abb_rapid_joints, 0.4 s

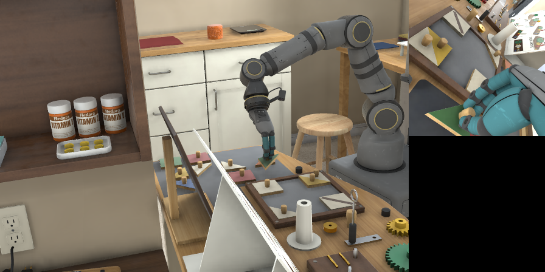R joints 34 15 27 97 32 65 -90, 477 33 60, 0 0 -100, 36 93 0, 6, tips 13 28 104, 20 48 105, 6 46 105. Torso joints 356. Base. Camera 1101 1042 568, -38 -85 -35, -90 43 -7
MoveAbsJ [33.5,14.9,27.0,96.5,32.4,64.8,-89.7], vmax, fine, tool0;
g_MoveTo 6.2;
Set_thumb [13.1,27.9,104.2];
Set_index [19.5,47.7,105.2];
Set_middle [5.7,45.7,105.4];
Set_torso [355.7];
Set_base [0.0,0.0,0.0];

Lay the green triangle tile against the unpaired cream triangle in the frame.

MoveAbsJ [25.4,7.5,27.3,103.8,30.3,45.2,-60.6], vmax, fine, tool0;
g_MoveTo 0.0;
Set_thumb [13.1,33.9,102.2];
Set_index [19.1,45.6,104.9];
Set_middle [5.5,43.2,104.4];
